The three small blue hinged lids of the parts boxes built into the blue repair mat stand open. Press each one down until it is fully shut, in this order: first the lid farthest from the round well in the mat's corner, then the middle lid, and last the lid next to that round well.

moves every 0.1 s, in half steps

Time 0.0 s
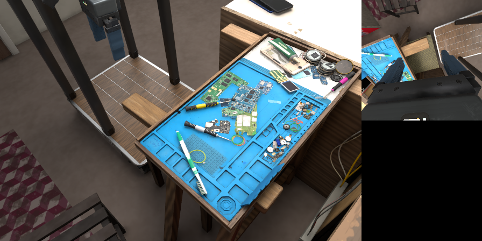C552 R445598387495600495439502579094e368536431

R499496502500500500460
R508496496496494501460
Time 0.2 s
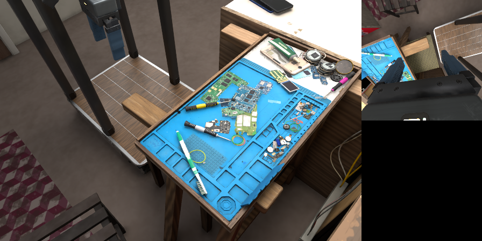C552 R445598387495600494439502579094e368536431

R521496486489486501460
R538496472482476503500
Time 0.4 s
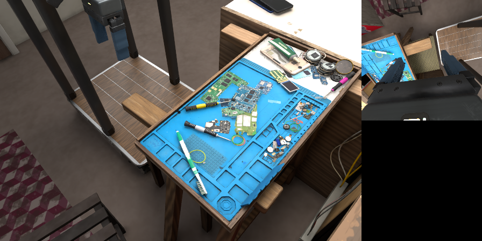C552 R448598385495599489434505575089e369536429

R553496458475466505500
R566498449469458505460e535500440
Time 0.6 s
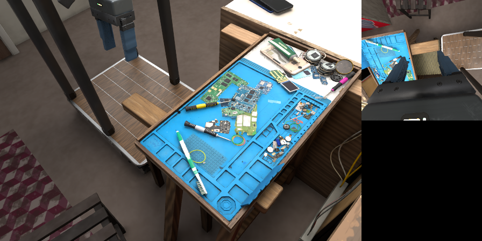C552 R455598379495598479424510564071e372536423

R577500442465452506460e538502437
R584504438463448505460e541512435
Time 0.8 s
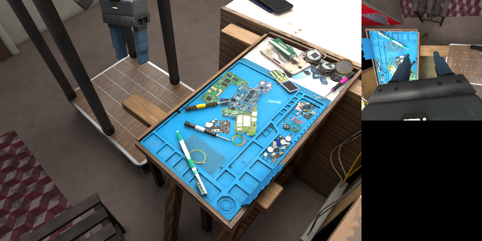C552 R463598373498594466413516547053e376536416

R589506435463446503460e542520438
R589510435463446503460
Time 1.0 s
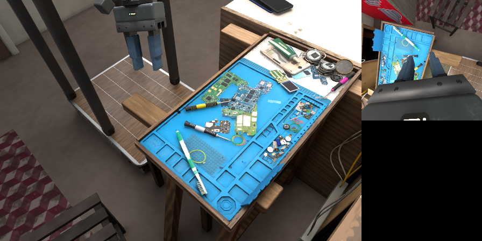C552 R473599366505589454405519526035e381538409

R591514436463446503461
R595518437463446503500
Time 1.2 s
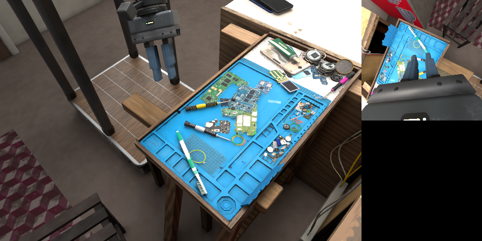C552 R483602358514582445402520504017e385542403

R595522435465446504500
R595528437466448502500
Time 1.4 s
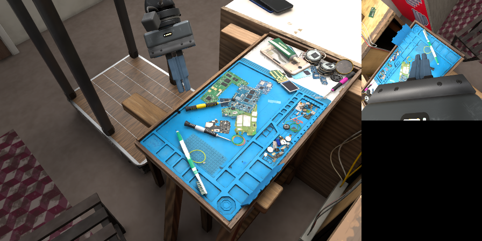C552 R494604351525575439403517482000e389547397

R594532439468450501500
R594536441470452501500
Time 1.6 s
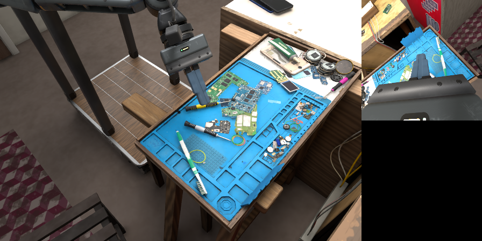C552 R504608345536568436408514463000e394553393

R591540442472452502500
R586540447476456503500
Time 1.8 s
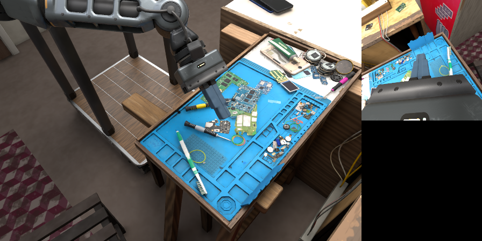C552 R514613338547562437416508446000e398558389

R573538453480462504500
R557532465484470504500
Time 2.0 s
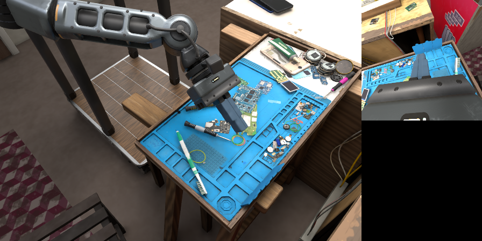C552 R520616335552560439422504437000e403561386

R544526474489478501500
R526514483494486500500
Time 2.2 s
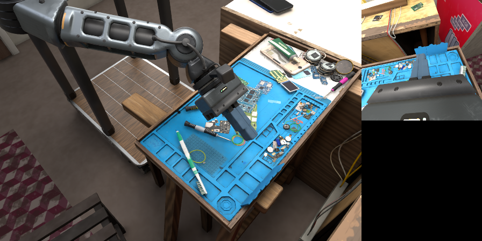C552 R526620331558557442429501430000e407563384

hold
hold
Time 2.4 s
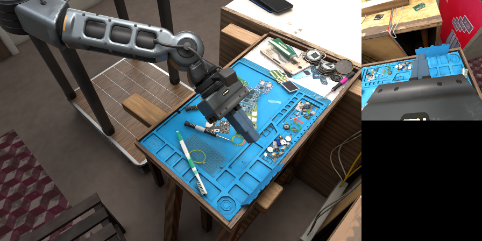C552 R527620331558557442430500429000e408563383

hold
hold
R499498502
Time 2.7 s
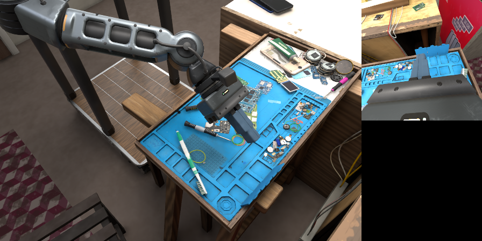C552 R527620331558557442430500429000e407563383

R505500497
R530510478501500503500
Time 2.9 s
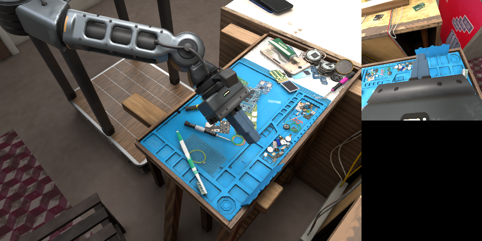C552 R528621330558557442430500429000e408563383

R552520460505498506500
R563524452505498506500
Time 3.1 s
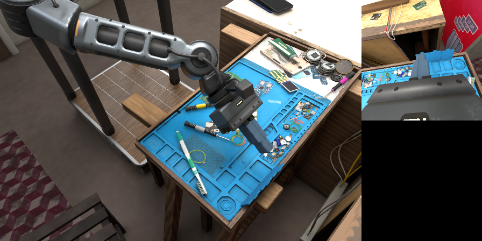C552 R534624324557560444430500428000e415562379

R561522452505500506500
R555518456
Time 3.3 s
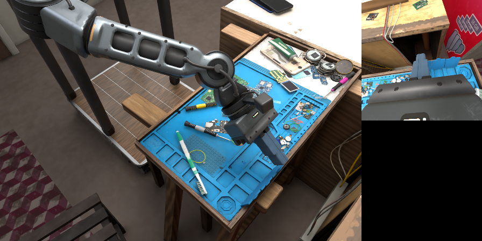C552 R541627319556562445430500428000e424561376

R543514461
R526522477
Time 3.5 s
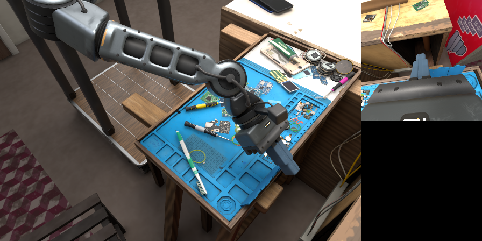C552 R544629316556562445430500428000e430562374

R508526494
R481514519
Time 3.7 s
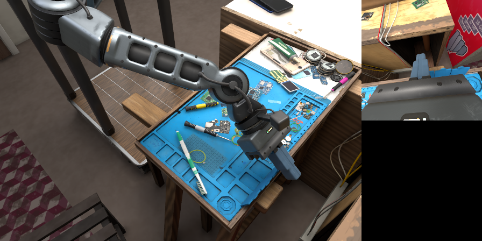C552 R545633315556562445430500428000e432564373

R458502540
R449502549
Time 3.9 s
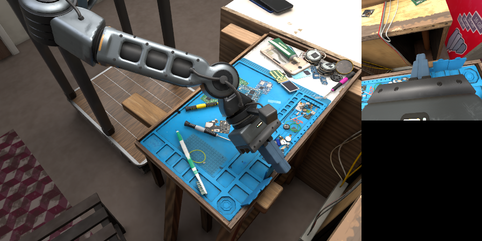C552 R540633320556562445430500428000e427566375

R450516547
R458526540
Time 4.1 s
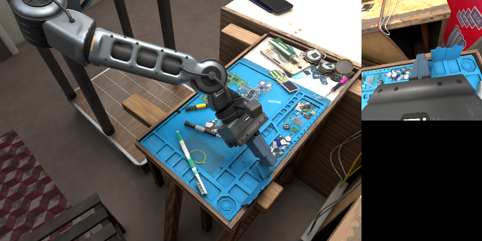C552 R535635325556562445430500429000e421568377

R470532530
R481530519
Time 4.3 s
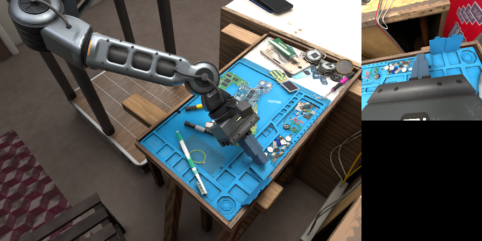C552 R532639327556562445430500428000e417571379

R490526512
R494520505
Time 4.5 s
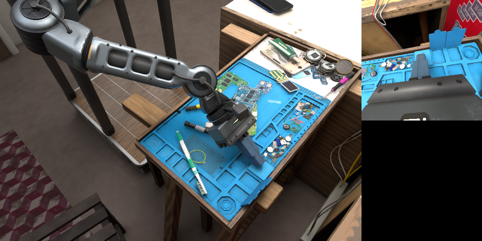C552 R532641328556562445430500428000e416574380

R497516501
hold
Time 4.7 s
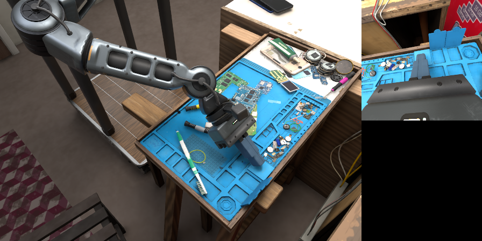C552 R532641328557561445430500428000e416575380

hold
hold
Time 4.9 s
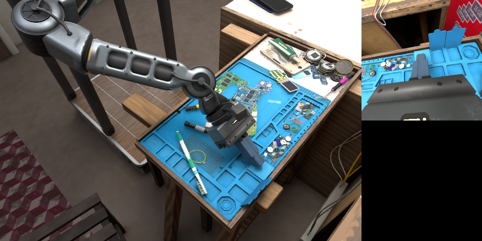C552 R532641328557561444430500428000e416576380

R498478479e509472492
R498442451
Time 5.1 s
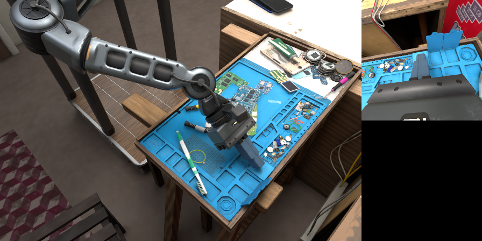C552 R531639324556561445430500428000e416574380

R505418428
R513426424
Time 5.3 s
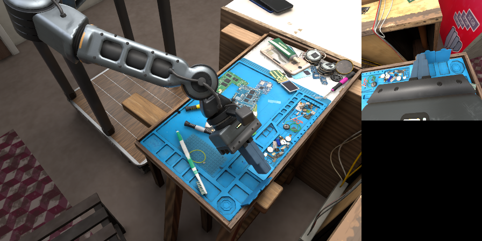C552 R532631316556562445430500428000e419564378

R527458433
R536492452
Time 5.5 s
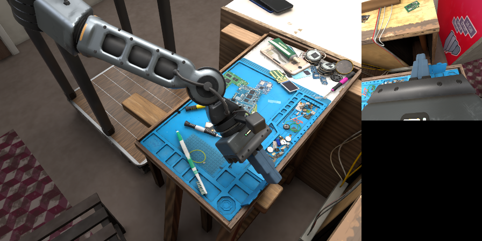C552 R535628309556562445430500428000e425557375

R529518473
R511528491
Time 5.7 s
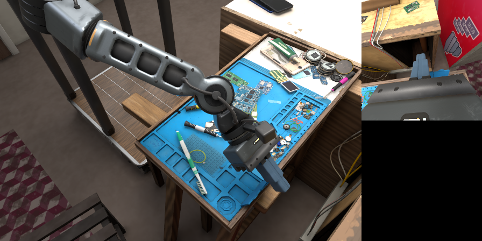C552 R538631307556562445430500428000e429558374

R482518517
R460502540
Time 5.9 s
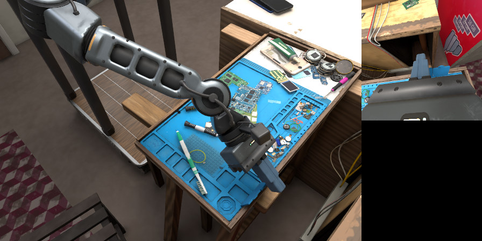C552 R535632309556562445430500428000e428561374

R450502547
R452516548
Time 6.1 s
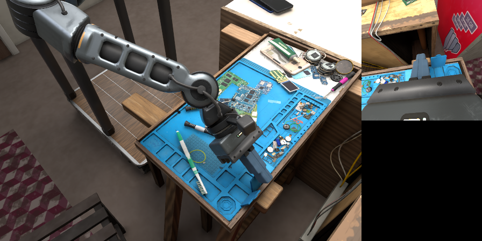C552 R530633315556562445430500428000e421562377

R458528541
R467532532e462546520
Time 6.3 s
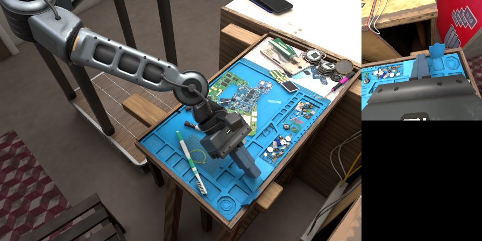C552 R527636318556562445430500428000e416565379

R479532521e477542514
R490526512
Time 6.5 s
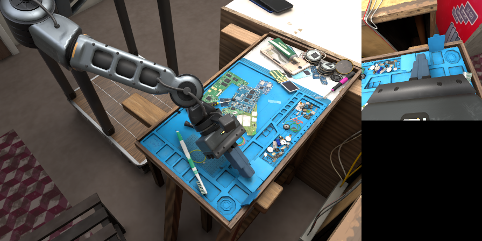C552 R524639320556562445430500428000e413570381

R496520505
R499514504
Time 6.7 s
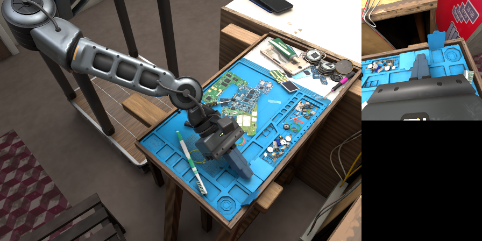C552 R524641321557561445430500428000e412572381

R499512502
hold
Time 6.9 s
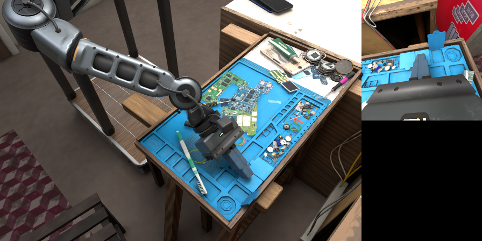C552 R524642320557561445430500428000e412573382

hold
R499512504
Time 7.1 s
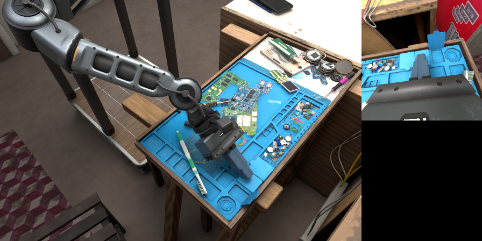C552 R524642320557561444430500428000e412573382

hold
R497494489
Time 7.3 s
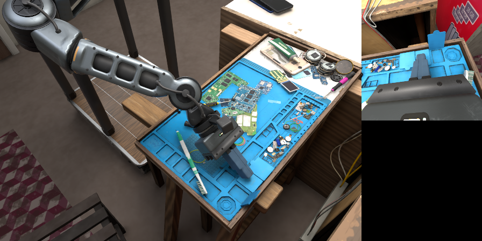C552 R524642321557561445430500428000e412574382

R498460466
R503430442
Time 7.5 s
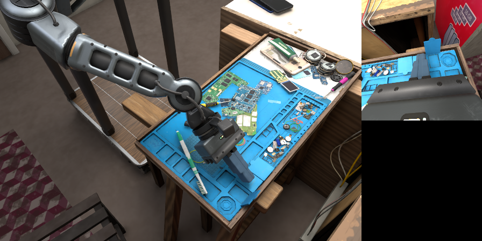C552 R524639317556562445430500428000e413568380

R510420428
R522442429
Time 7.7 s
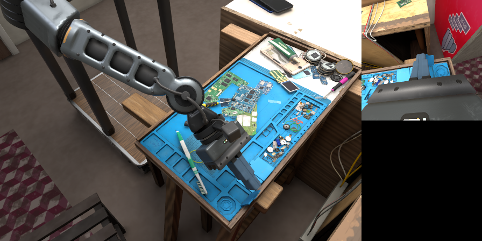C552 R525629307556562445430500428000e418558378

R534474444
R532508464
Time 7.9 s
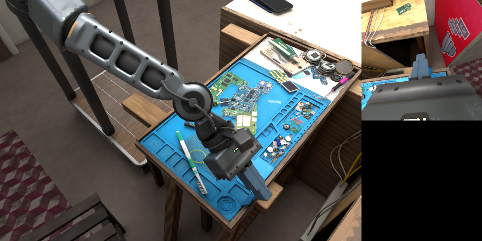C552 R529629301556562445430500428000e425553376

R520528481
R497524503
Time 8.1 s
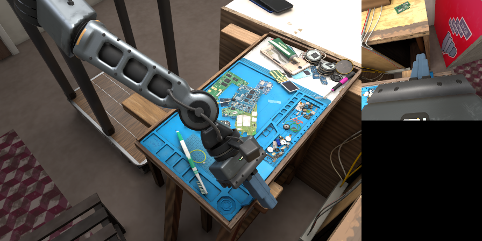C552 R530633300556562445430500428000e429555374

R472508529
R455500543
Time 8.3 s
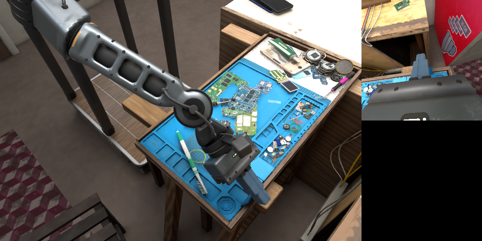C552 R527633303556562445430500428000e425557375

R449508549e432530525
R455520545e440538525
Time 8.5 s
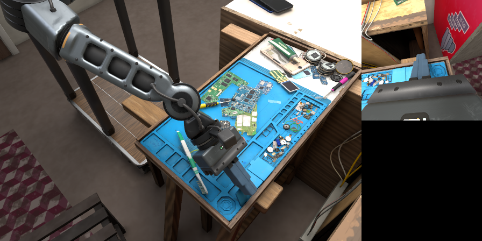C552 R522634309556562445430500429000e417559378

R464528535
R475532526
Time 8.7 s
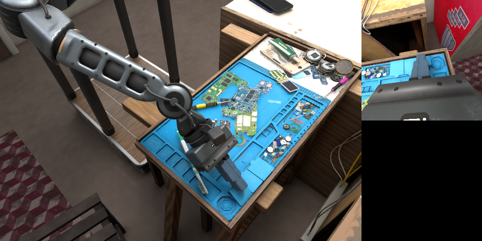C552 R518638312556562445430500428000e412564381

R485526514
R495524509
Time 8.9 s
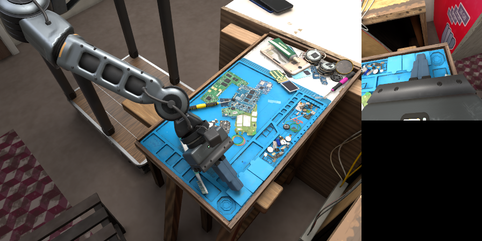C552 R517641313556562445430500428000e410567382

R497518503
R499512504
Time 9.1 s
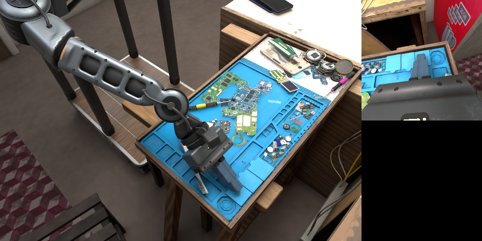C552 R517642313557561445430500428000e410569382

hold
R497512501
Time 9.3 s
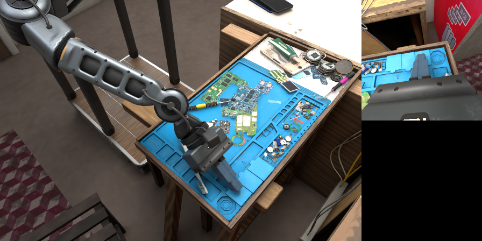C552 R517642313557561445430500428000e410570382

R497512501
hold
